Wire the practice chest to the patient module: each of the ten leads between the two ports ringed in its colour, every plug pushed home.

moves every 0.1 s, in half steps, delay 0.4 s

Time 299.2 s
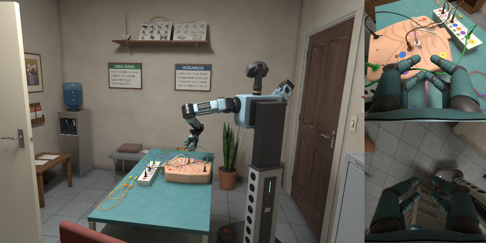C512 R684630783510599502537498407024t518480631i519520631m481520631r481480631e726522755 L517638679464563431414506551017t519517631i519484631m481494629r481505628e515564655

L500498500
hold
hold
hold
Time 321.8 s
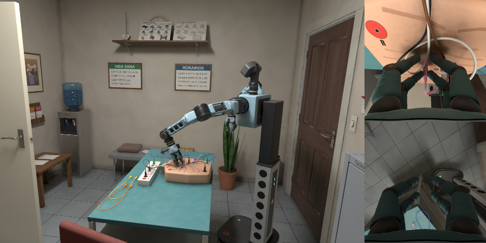C512 R622630803507599507579498438024t518480631i519520631m481520631r481480631e672521801 L501652636545590497506500600018t519517631i519483631m481489631r481512631e536561613

L502512499498500501500
L503510498
hold
hold
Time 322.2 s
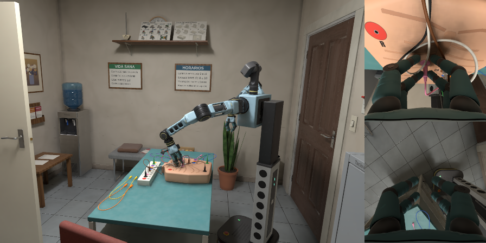C512 R622630803507599507579498438024t518480631i519520631m481520631r481480631e672521801 L501653636545589497506500600018t519517631i519483631m481489631r481512631e536561614

hold
L502504499t500503500i500497500m500496500r500502499
L502500499t500504500i500496500m500489501r500510500
Lm500488501r500512500
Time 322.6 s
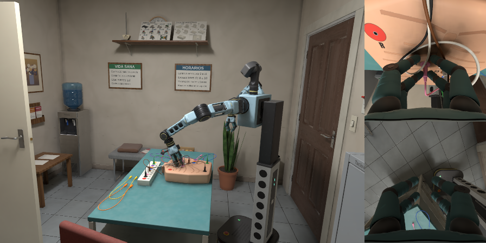C512 R622630803507600507579498438024t518480631i519520631m481520631r481480631e672521801 L501654636544590497506501600017t518517631i519483631m481489630r481511631e536561615

L502496499t500504500i500496500
L504490499500500507500m500497500r500503500
L507486500500500513500i500499500m500501500r500499500
L507482500500500517500t500499500i500501500
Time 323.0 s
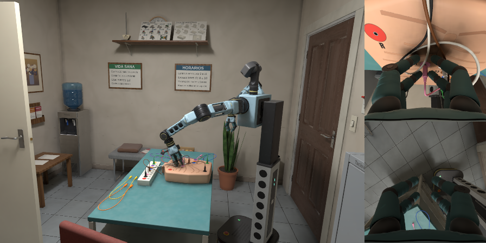C512 R622630803507599507579498438024t518480631i519520631m481520631r481480631e672521801 L501654636544590497506501600021t518519631i519482631m481484631r481516631e536561615

L507482500502500519500m500502500r500498500
L507482500502500519500
L506484501502500516500t500499500
L506490501501500512500
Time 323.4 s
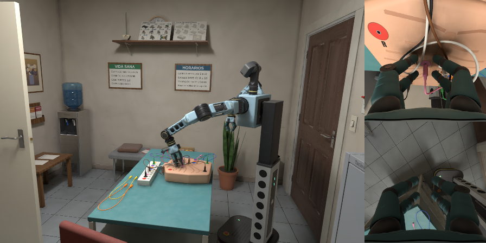C512 R622630803508599507579498438024t518480631i519520631m481520631r481480631e672521801 L501652636540592497506501600027t518522631i519479631m481479631r481521631e537560612

L503494500
hold
hold
hold
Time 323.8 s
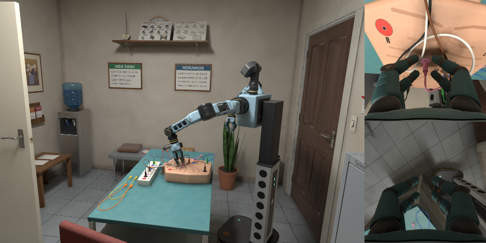C512 R622630803507599507579498438024t518480631i519520631m481520631r481480631e672521801 L502650636530595497506501600024t518520631i519480631m481480631r481520631e542558605

Lt500497500i500503500m500515497r500486498
hold
Lm500515497r500486498
Lr500491498
Lm500511496r500488496
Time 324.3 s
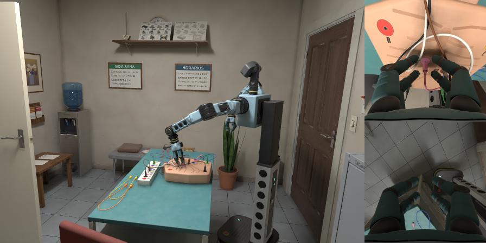C512 R622630803508599507579498438024t518480631i519520631m481520631r481480631e672521801 L502649636528596498506501600023t518520631i519480631m481480631r481520631e543558603

Lm500516493r500484493
Lm500517492r500483492
Lm500518491r500481490
Lm500519490
hold
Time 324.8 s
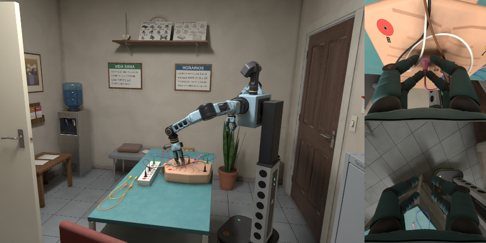C512 R622630803507599507579498438024t518480631i519520631m481520631r481480631e672521801 L502649636528596498506501600018t518517631i519483631m481492630r481509630e543558603

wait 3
L502500499
hold
hold
L502508499
L502514499
L500520497
L499524496
L499526496
L499524496
L499522496m500510496r500491496
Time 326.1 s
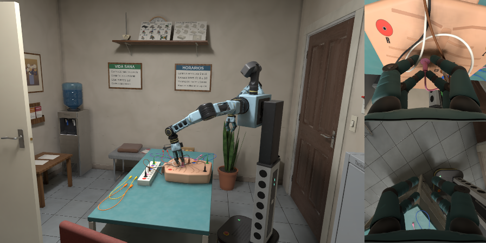C512 R622630803507600507579498438024t518480631i519520631m481520631r481480631e672521801 L502650636529596498506501600018t518517631i519483631m481492630r481508630e543558604

Lm500514494r500486494
Lm500516493r500484493
L498518494r500485494
hold
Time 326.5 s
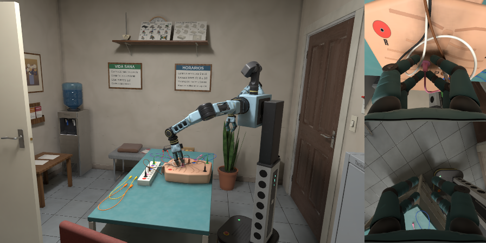C512 R622630804507600507579498438024t518480631i519520631m481520631r481480631e672521801 L502652636529596498506501600018t518517631i519483631m481492630r481508629e542558605

hold
L499520496
L501524494
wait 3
Lt500503500i500497500m500487502r500514502
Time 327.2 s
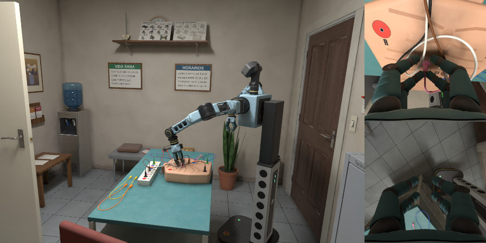C512 R622631804507600507579498438024t518480631i519520631m481520631r481480631e672521801 L502652636529596498506501600018t518517631i519483631m481491629r481508629e541559606

Lm500484502r500516502
Lm500482502r500518502
L498508497m500489502r500511502
L496486498m500499501r500501501
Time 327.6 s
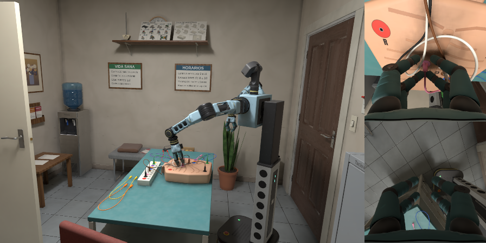C512 R623631804507600507579498438024t518480631i519520631m481520631r481480631e672521801 L502652636529596498506501600018t518517631i519483631m481491629r481508629e541559606

L489466498t501500501i500501500m500503500r500498500
L483436500500492500500t500493498i500511496m500513496r500487496
L482412499499480498500t500501500i500499500m500503499r500497499
L492394506495456496500t500502500m500501500r500499500
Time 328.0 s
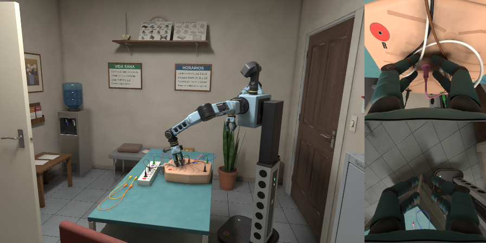C512 R622630803507599507579498438024t518480631i519520631m481520631r481480631e672521801 L502654636529596498506501600021t518519630i519481631m481476631r481524631e541559606

L503392518492436493500i500494502
L521414542490422490500
L533444560490422487500
L528472551492446489500
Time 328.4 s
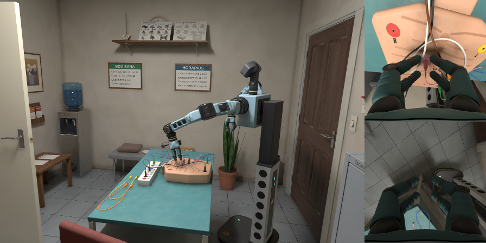C512 R622630803508599507579498438024t518480631i519520631m481520631r481480631e672521801 L499645636528596499501501600014t518516630i519486629m481483630r481517630e543557603

L516488528495472494500
hold
hold
hold
